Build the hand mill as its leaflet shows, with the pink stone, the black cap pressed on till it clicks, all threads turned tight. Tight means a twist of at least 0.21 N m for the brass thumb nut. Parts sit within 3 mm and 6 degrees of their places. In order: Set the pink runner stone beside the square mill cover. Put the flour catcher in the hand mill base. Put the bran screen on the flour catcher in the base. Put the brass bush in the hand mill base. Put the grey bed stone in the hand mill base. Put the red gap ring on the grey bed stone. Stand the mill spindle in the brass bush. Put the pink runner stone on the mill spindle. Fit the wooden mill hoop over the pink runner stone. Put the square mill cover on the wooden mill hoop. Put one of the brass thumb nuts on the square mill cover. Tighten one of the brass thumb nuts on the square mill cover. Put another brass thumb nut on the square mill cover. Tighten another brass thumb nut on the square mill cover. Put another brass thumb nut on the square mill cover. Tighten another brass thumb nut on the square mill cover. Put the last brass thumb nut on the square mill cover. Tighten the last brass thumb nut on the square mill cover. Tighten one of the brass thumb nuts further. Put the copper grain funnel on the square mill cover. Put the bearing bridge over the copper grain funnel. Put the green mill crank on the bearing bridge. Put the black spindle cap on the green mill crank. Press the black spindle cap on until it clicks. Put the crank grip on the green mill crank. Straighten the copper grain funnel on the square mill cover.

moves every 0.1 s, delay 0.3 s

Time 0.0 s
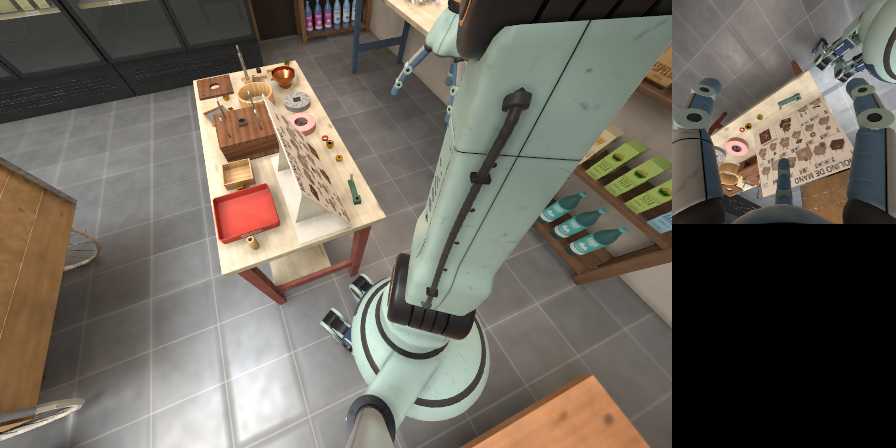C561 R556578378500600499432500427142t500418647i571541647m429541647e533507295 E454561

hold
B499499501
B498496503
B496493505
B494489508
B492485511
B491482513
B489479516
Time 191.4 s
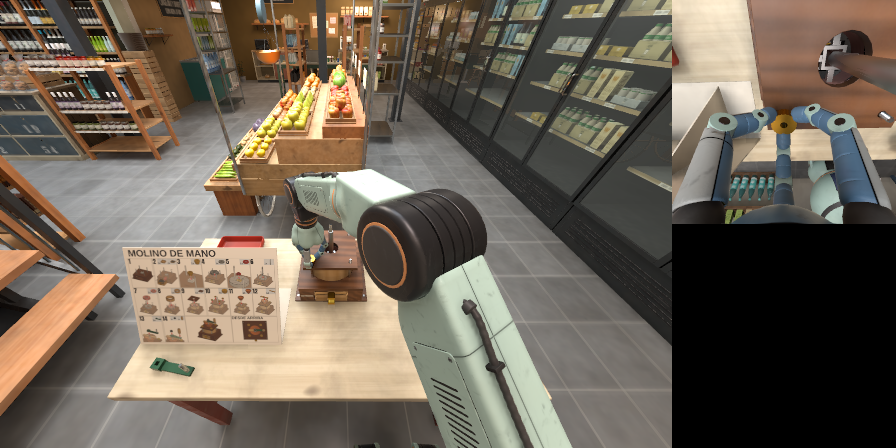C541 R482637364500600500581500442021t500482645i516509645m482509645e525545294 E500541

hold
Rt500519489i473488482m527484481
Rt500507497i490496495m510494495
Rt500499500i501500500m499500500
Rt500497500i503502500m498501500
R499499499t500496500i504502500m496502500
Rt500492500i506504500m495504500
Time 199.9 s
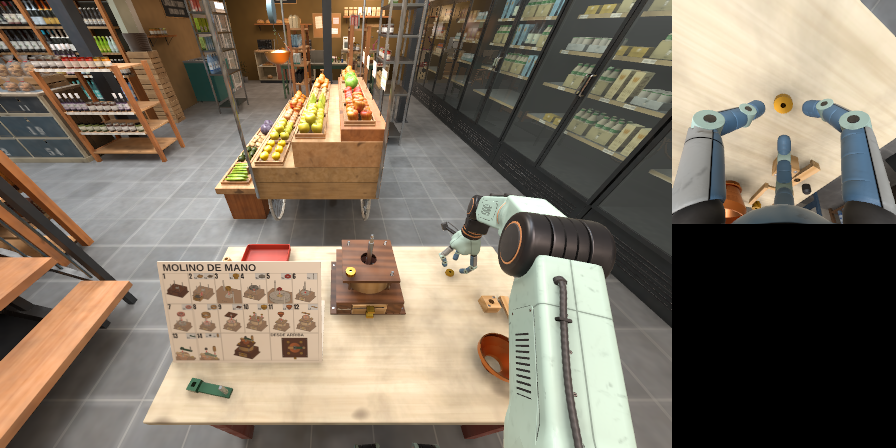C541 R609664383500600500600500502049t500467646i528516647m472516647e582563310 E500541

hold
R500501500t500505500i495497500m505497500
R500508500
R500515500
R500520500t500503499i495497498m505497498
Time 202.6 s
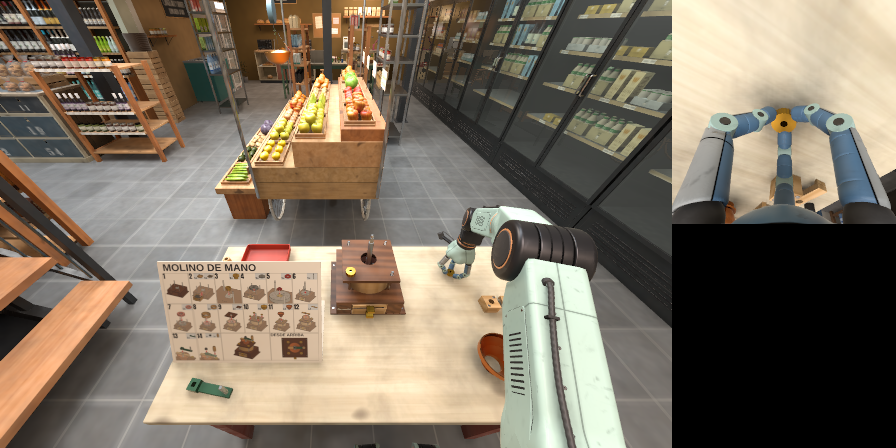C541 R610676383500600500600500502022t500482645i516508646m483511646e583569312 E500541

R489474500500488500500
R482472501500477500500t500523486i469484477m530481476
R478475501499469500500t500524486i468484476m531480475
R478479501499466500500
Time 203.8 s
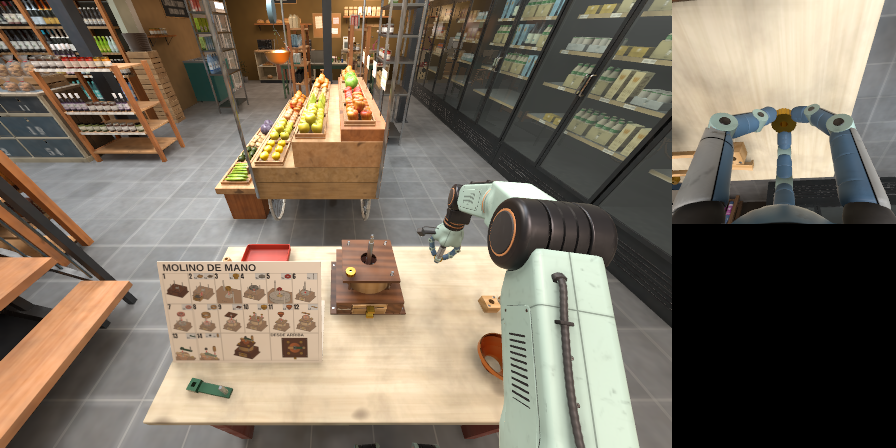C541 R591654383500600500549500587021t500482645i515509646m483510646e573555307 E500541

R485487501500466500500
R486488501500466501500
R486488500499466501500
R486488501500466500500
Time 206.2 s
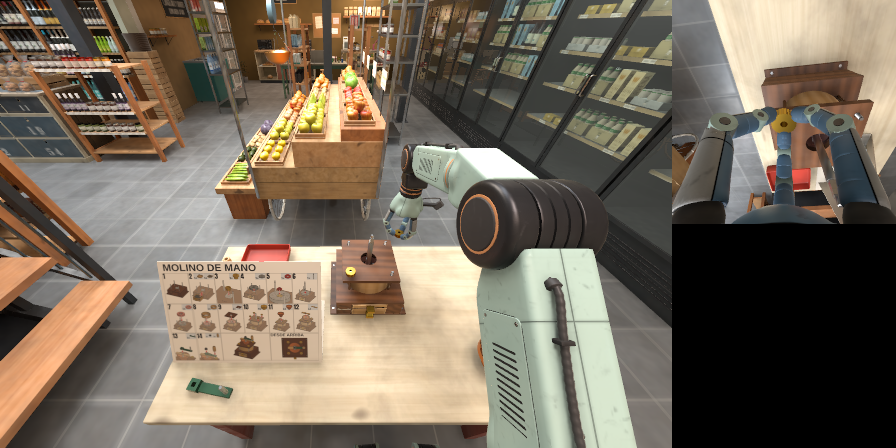C541 R552627384499600498449498414021t500482645i515509646m483510646e555543300 E500541

R490498501500488500500i467486476m532480474
R495499500500495500500
hold
hold
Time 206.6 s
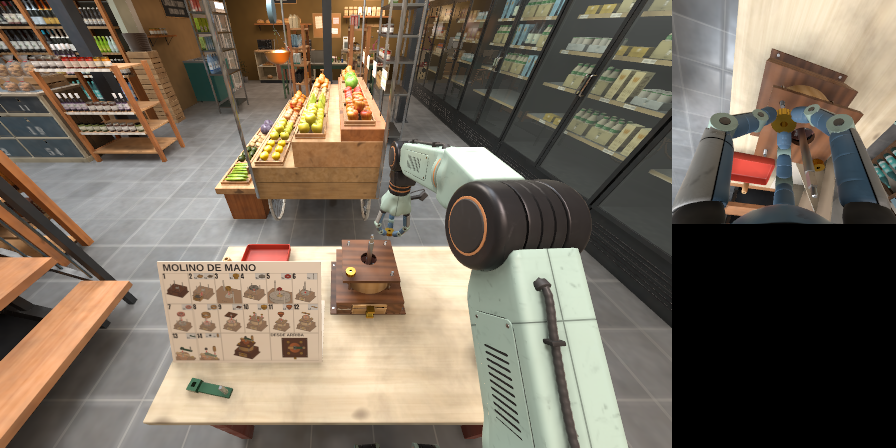C541 R544625385500600498483498401021t500482645i515509646m483510646e552544301 E500541

hold
Ri468484476m534480473
hold
Rm535481472
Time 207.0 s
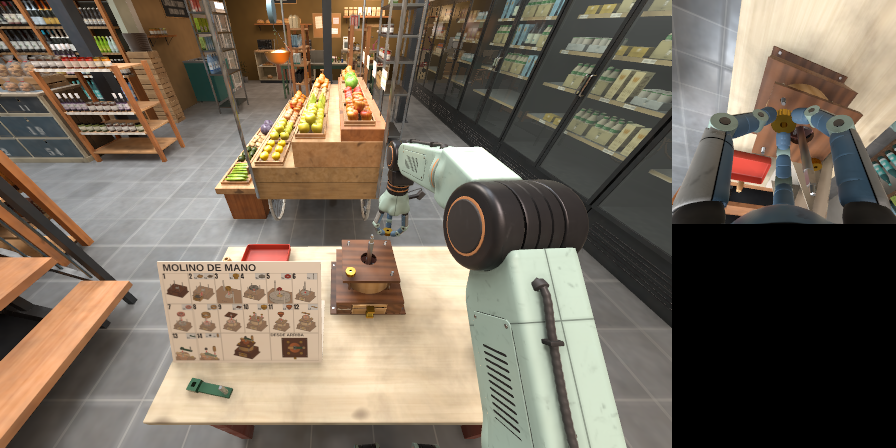C541 R543625385500600498485498401021t500482645i514510645m481510646e551544301 E500541

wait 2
R501509500501500501500
R501517500501500502500
R501518500501500502500
R500515500
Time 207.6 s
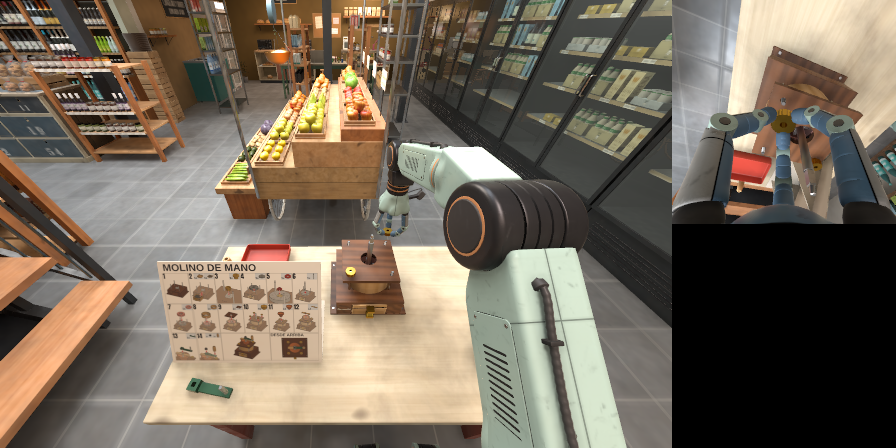C541 R543625385499600498485498401021t500482645i514510645m481510646e551544301 E500541

R500508500
Rt499524486i469483477m536482472
hold
hold
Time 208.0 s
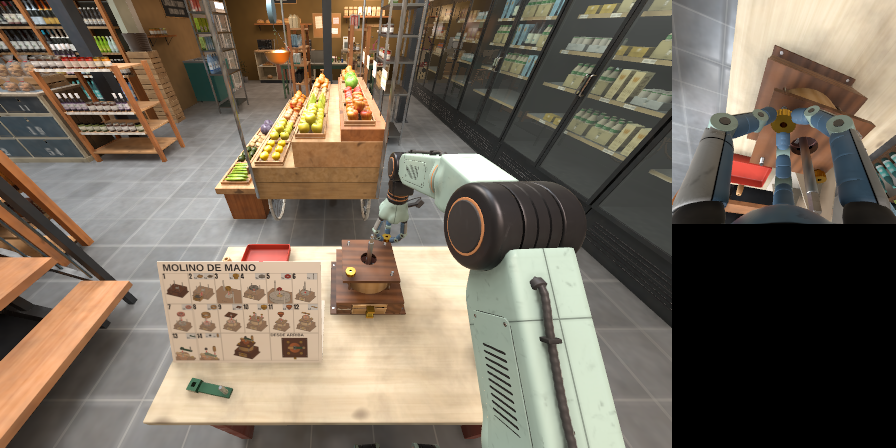C541 R544633385497600499485499401021t500482645i514510645m481510646e552545301 E500541

R500500500
hold
R501500500
hold
Rt499523487i469484477
hold
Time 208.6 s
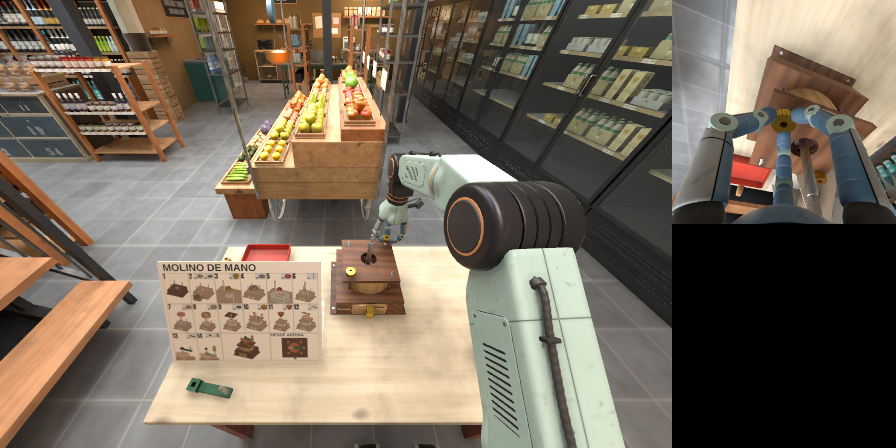C541 R544633385497600500485499401021t500482645i514510645m482510646e552545302 E500541

R500501500
R499503500
R499506500
hold
hold
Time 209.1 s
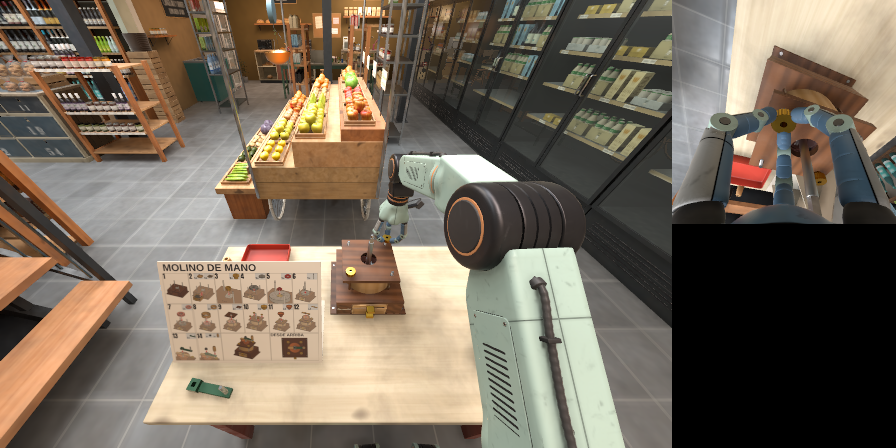C541 R544633385497600500485499401021t500482645i515509645m482510646e552545302 E500541

hold
R500502500
R500505501
hold
hold
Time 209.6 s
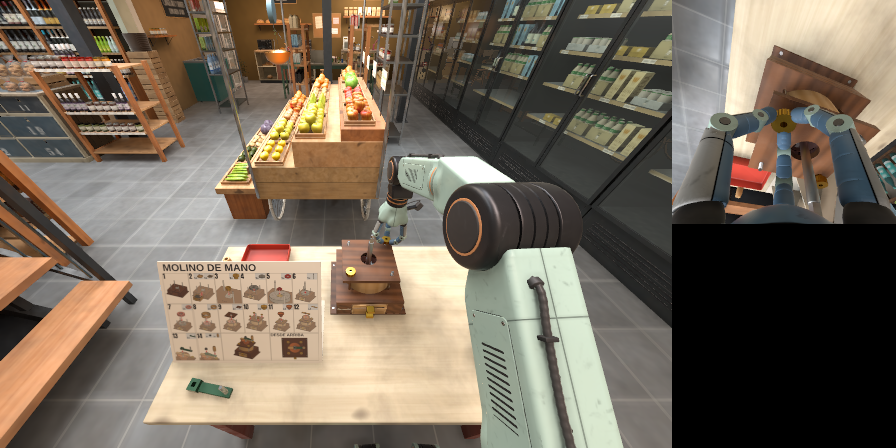C541 R544635385497600500485499401021t500482645i515509645m482510646e552545302 E500541

R501500500500523500500
R500500499500546500500
R500500499500555500500
R500500499500556500500t499523487i469485478m535481471
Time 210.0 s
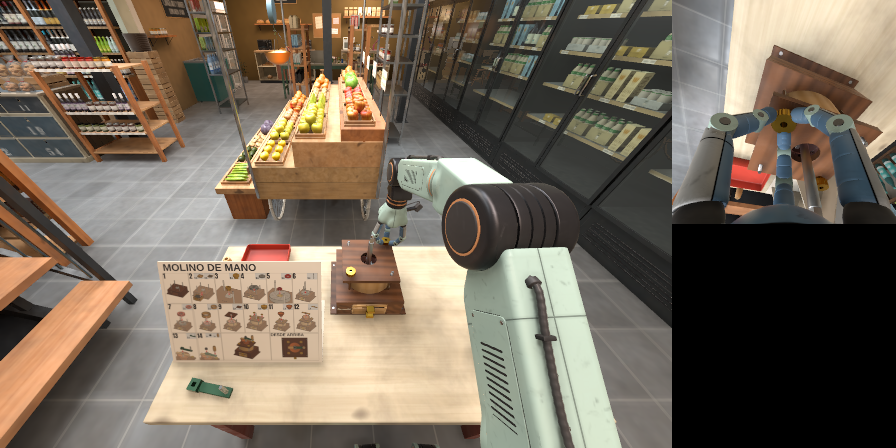C541 R544636385497600499485499401021t500482645i515509645m482511646e552546303 E500541

R499500499500555500500
R499500499500555500500
R498500499500556501500
R498500500500555501500
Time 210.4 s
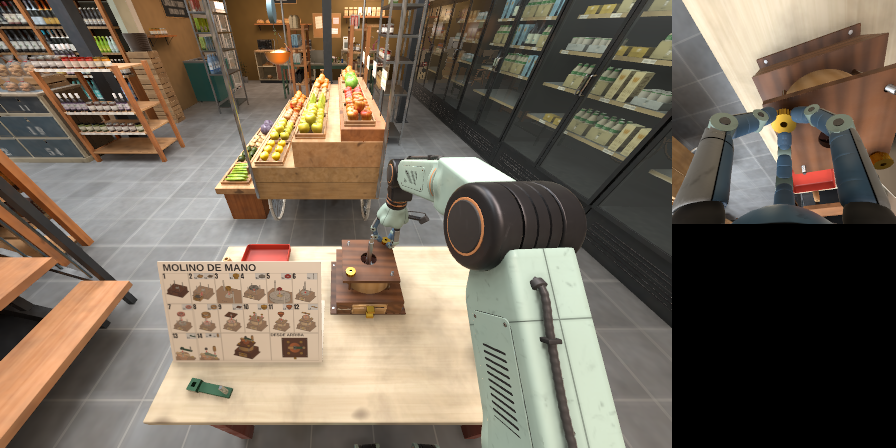C541 R544636384498600501421499439021t500482645i515509645m483511646e552544301 E500541

R498500500500556500500t499523487i468486477m536480470
R498500500500556500500t499523487m536479469
R498500501500556500500t499524487i467486477
R498500501500556500500t499524487m535480471
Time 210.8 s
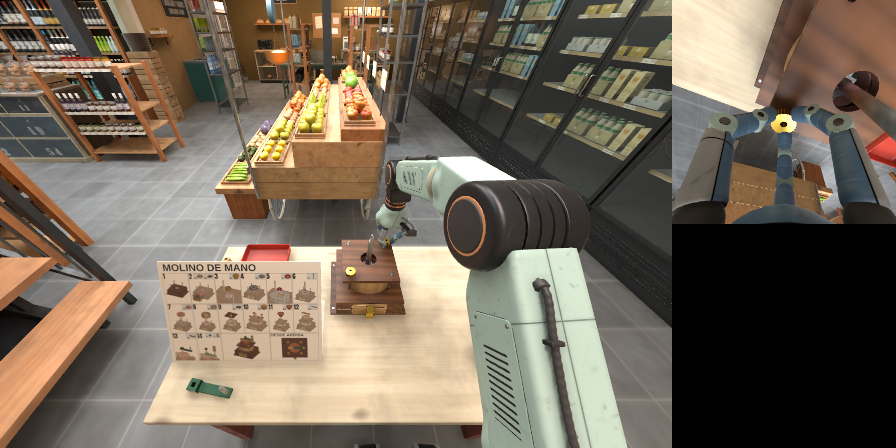C541 R543636384499600502401499517021t500482645i515508645m483511645e551544301 E500541

R498500502501555500500t499524486
R498500502501556500500t499524486
R498500502500556500500t499523487i468487479m534481472
R499500503500555500500
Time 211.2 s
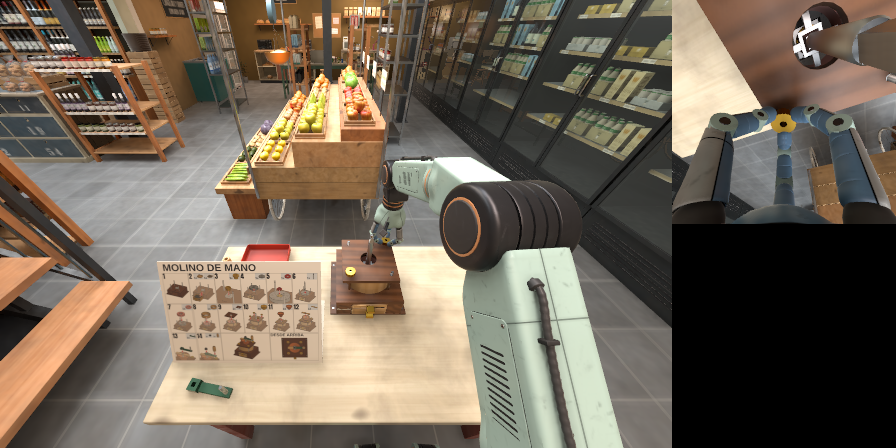C541 R543636384502600502447500585021t500482645i515508645m483510645e550544301 E500541

R499500503501555500500
R500500503501555500500
R500500503500555501500
R500500503500555500500
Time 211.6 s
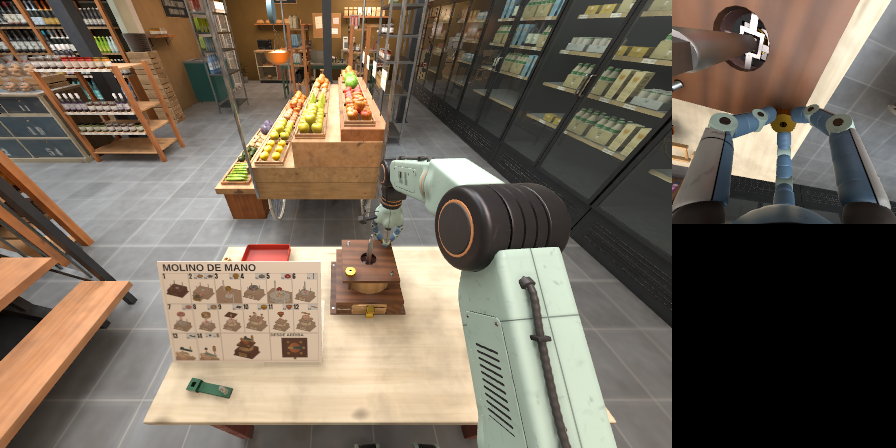C541 R542636385503600499528500596021t500481645i515509645m482510645e550546303 E500541

R501500502500555500500t499523487i470487479
R501500502501556500500t499522487
R501500502501556500500t499522488
R501500501500556500500t499522488
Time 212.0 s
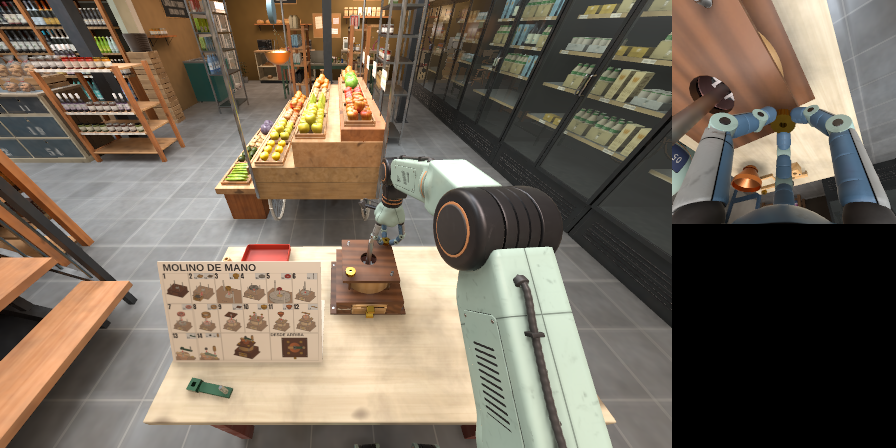C541 R543636385502600497590499544021t500482645i514509645m482510645e550548304 E500541

R502500501500556500500t499523487i469486478m536480470
R502500501500556500500t499523487
R501500500500555500500t499523487
R501500500500552500500t499523487
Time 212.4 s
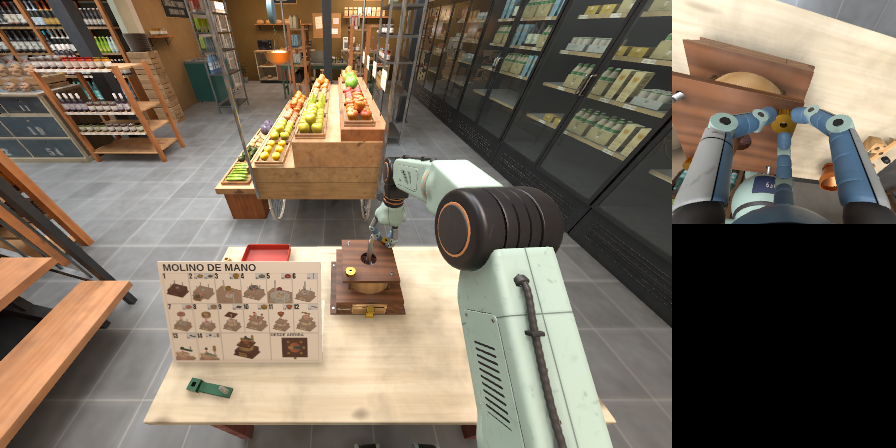C541 R543636385500600497593499462021t500482645i514509645m482511645e551548304 E500541

R501500500500533500500t499523487
R501500501500511500500t499522488
Rt499522488i469486479
Rt498522488
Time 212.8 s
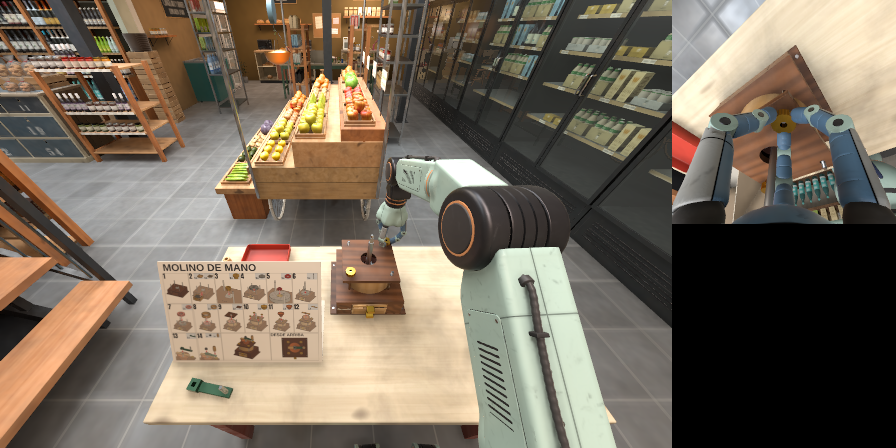C541 R544636385498600498536498407021t500482645i514509645m482511645e552547304 E500541

R500500501501500500500t499517491i476489485m529484480
Rt500506497i491496496m511494495
R500500501500499500500t500499500i501500500m499500500
Rt500497500i502501500m497501500
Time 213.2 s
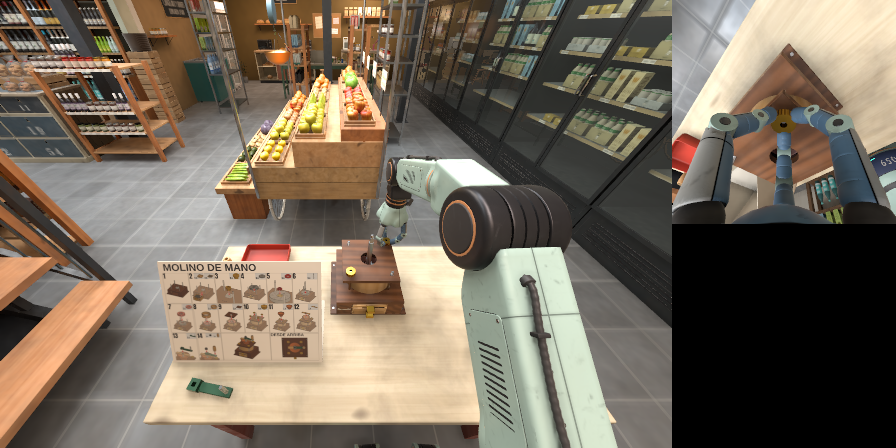C541 R544636385498600498526498404021t500482645i514509646m482511645e552547303 E500541

R501501501500495500500t500495500i504502500m496502500
R500501500501477500500t500493501i507504500m495502500
R500500500501457500500i507503500m495502500
R499500500501447500500m498501501
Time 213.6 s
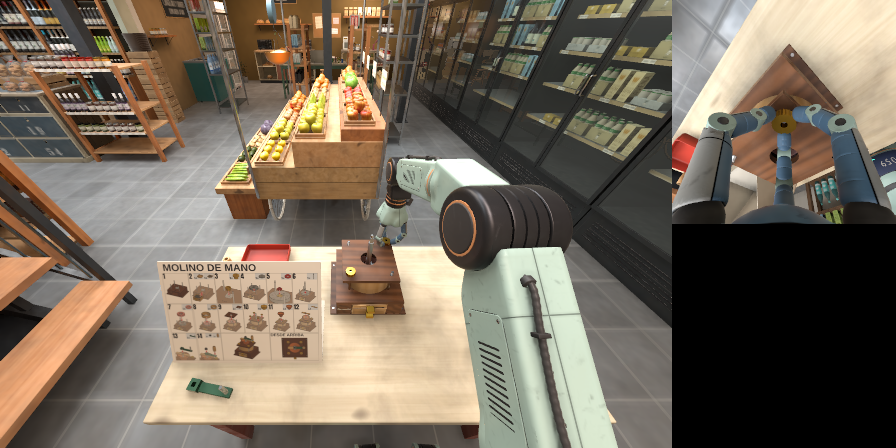C541 R544636385498600498528499404027t500480645i517511646m479512646e552547303 E500541

R499500499501446500500m500500501
R499500499501444500500t500499500
R499500500501444500500
R499501500501445500500
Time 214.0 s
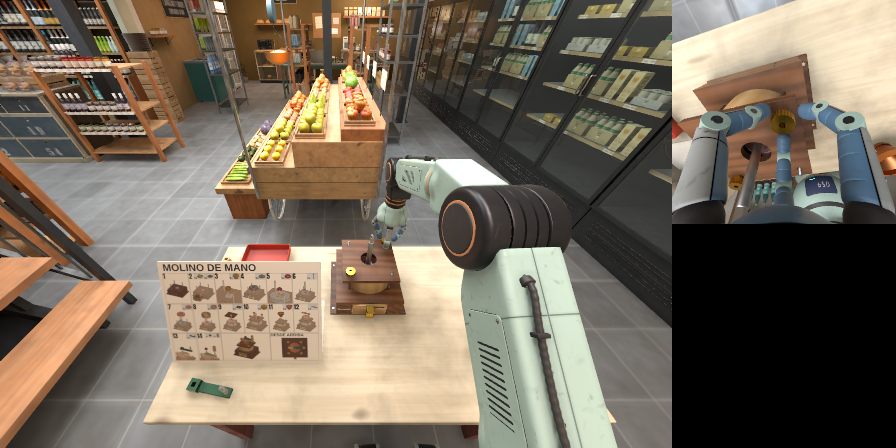C541 R543636385499600498580500439039t500474646i523514646m475514647e551547303 E500541

R500500500501445500500
R500500499501444500500
R500500499500445500500
R499500500500445500500
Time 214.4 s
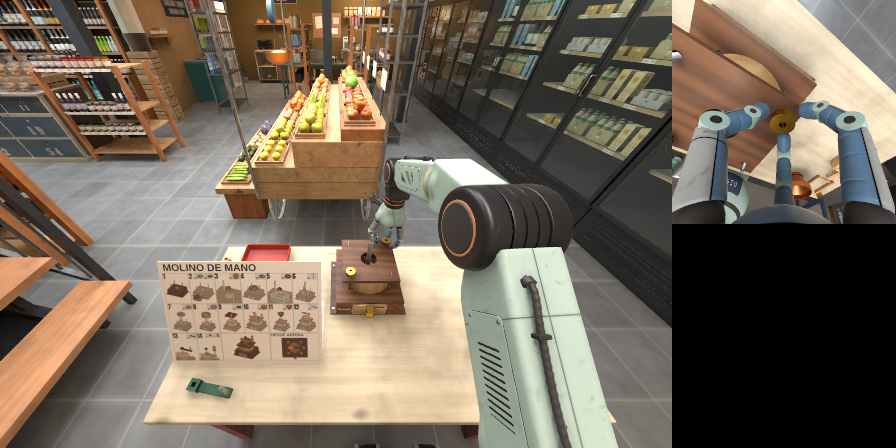C541 R543636385499600499598501519039t500473646i524514646m476514647e551546303 E500541

R499500501501445500500
R500500500501445499500
R500500500500445499500
R500500500499444500500
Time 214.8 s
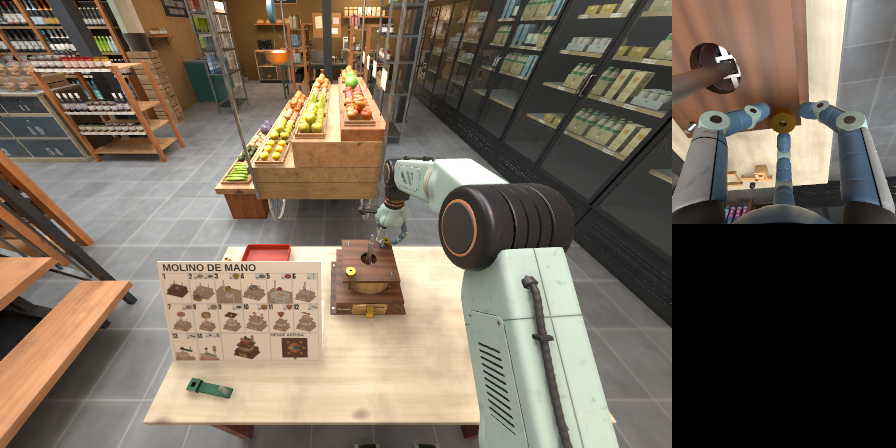C541 R543636385500600500552501586039t500473646i524514646m476514647e551546302 E500541

R500500500500444500500
R500500500500444500500
R500500500500445500500
R500500500500445500500
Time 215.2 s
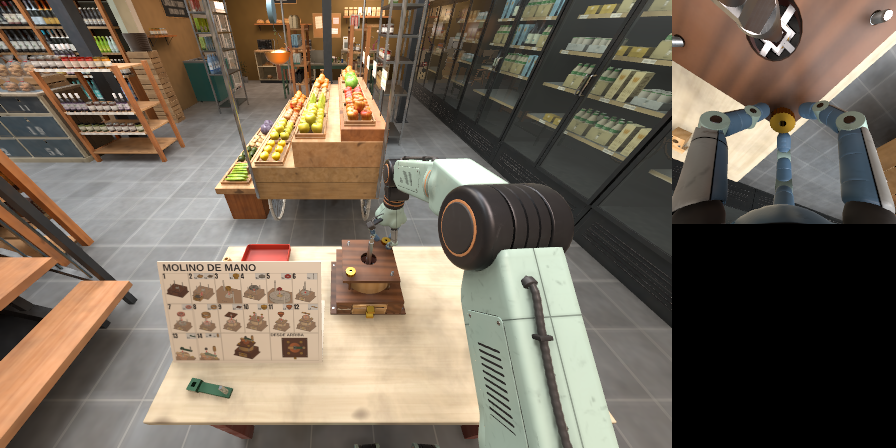C541 R543636385500600500471500596039t500473646i524514646m476514647e551546302 E500541

R500500500500445499500
R500500500500444499500
R500500500500444500500
R500500500500445500500
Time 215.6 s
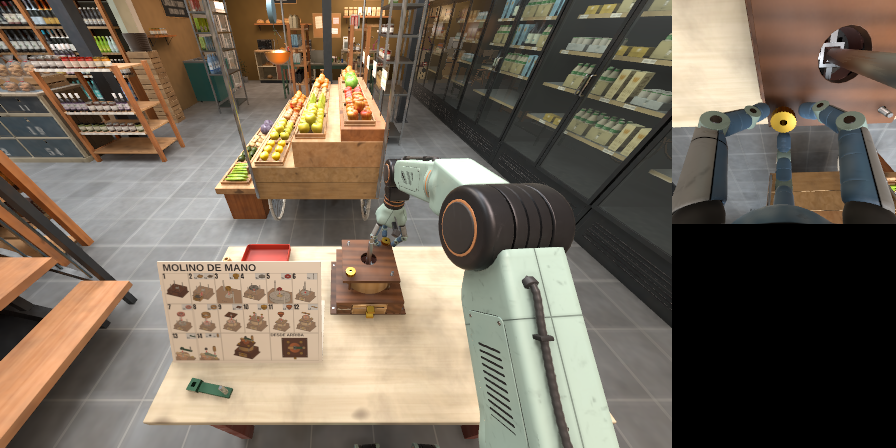C541 R543636385500600500410500543039t500473646i524514646m476514647e551546302 E500541

R500500500500445500500
R500500500500444500500
R500500500500444500500
R500500500500445500500
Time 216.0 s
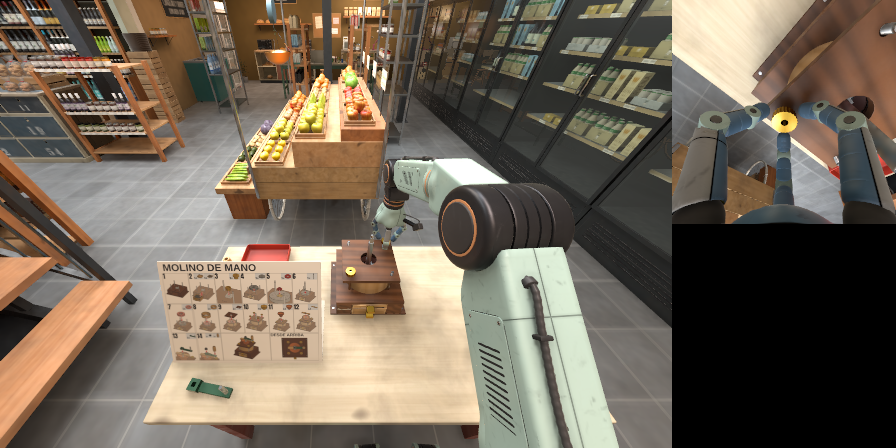C541 R543636385500600500408500462039t500473646i524514646m476514647e551546302 E500541

R500500500500449500500
R500500500500468500500
hold
hold
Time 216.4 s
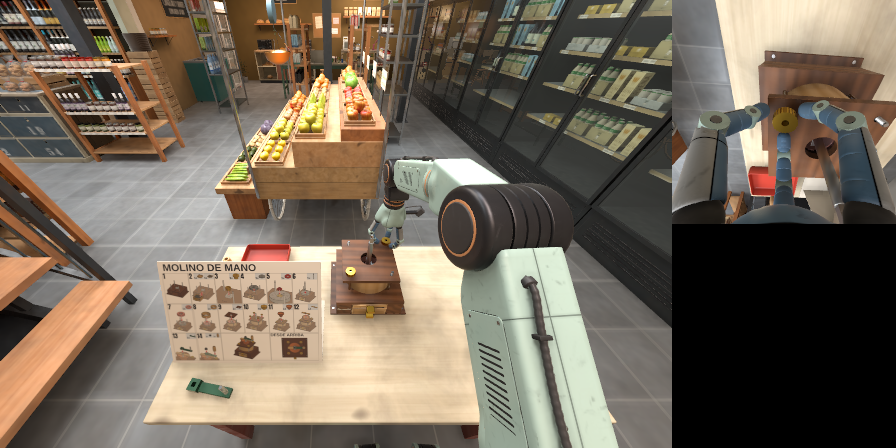C541 R543636385500600499466499406039t500473646i524514646m476514647e551546303 E500541

R500500500501500500500
hold
hold
Rt500504500i496498500m505497499
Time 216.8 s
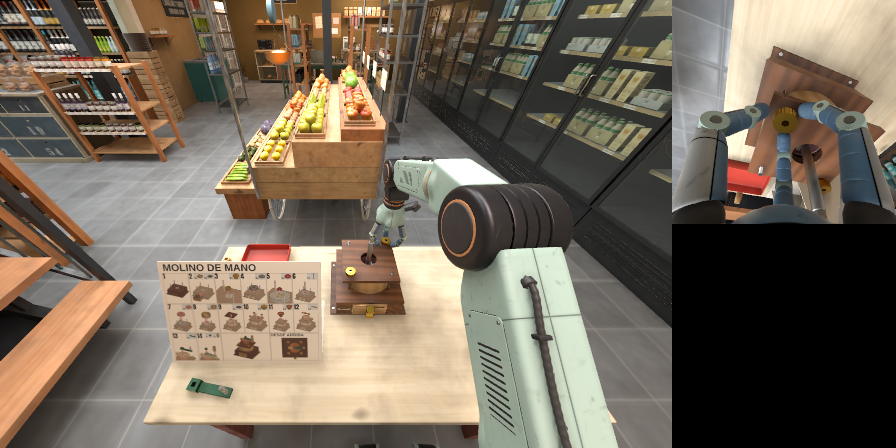C541 R543636385500600500485499401039t500473646i524514646m476514647e551546303 E500541

R500500500500501500500i492495500
Rt500504501i495497501m505497500
R500500500500505500500t500504500i496498500m504498500
R500500500500523500500t500505500i501501500m504498500
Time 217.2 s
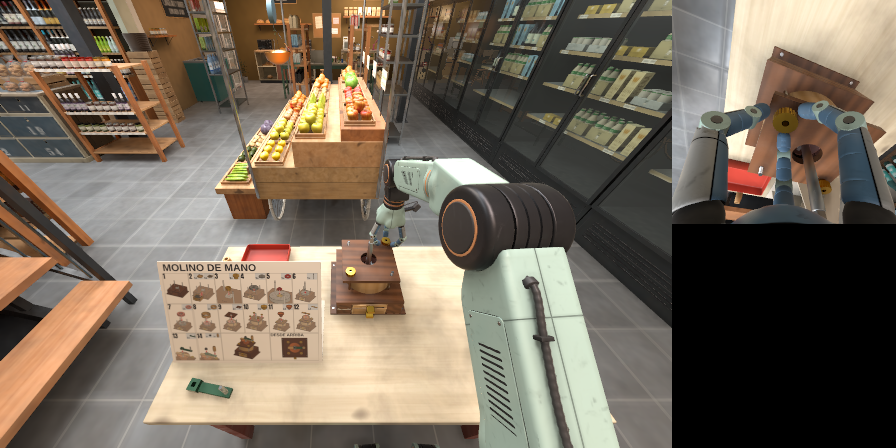C541 R543636385500600500485500401035t500475646i523513646m478513647e551546302 E500541

R500500500500542500500t500503499i494497498m505498498
R500500500500552500500t500511494i483490491m515491491
R500500500500554500500t500519489i473484483m524486484
R500500500500555500500t500521489i471485481m525485483
